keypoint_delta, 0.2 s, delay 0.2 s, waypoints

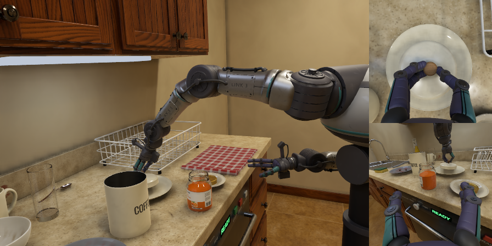R 193 313 773, -99 7 -9, -9 0 100, 83, tips 0 -50 96, 8 49 97, -8 49 97. L -161 335 856, -40 88 26, 55 0 83, 11, tips 0 13 95, 8 -11 96, -8 -9 96. Camera 408, -1 21 98, 100 6 0

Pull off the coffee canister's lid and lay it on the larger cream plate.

R500499500501500499500500499t500500500i500500500m500500500 L499505501495501492507501511t500483492i500515493m500512495
